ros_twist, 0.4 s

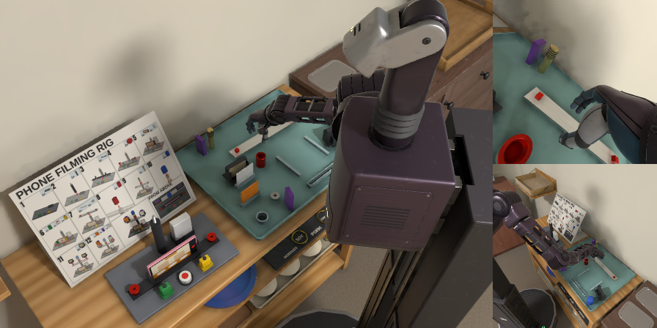R 310 -543 62, 1 0 -100, 73 -69 1, 44, tips 13 11 105, 20 67 105, 5 67 105, -8 34 55, -18 32 50. Base. Camera 194 538 1184, 9 -65 -76, -99 -13 -1

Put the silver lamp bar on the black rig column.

twist: {linear: {x: -0.004, y: -0.009, z: -0.005}, angular: {x: 0.01, y: 0.00, z: 0.00}}
gripper: {position: 0.044}
thumb: {thumb_x: 0.000, thumb_y: 0.000, thumb_z: 0.000}
index: {index_x: 0.000, index_y: 0.000, index_z: 0.000}
middle: {middle_x: 0.000, middle_y: 0.000, middle_z: 0.000}
ring: {ring_x: 0.000, ring_y: 0.000, ring_z: 0.000}
little: {little_x: 0.000, little_y: 0.000, little_z: 0.000}
cmd_vel: {linear: {x: -0.048, y: -0.115}, angular: {z: 0.009}}
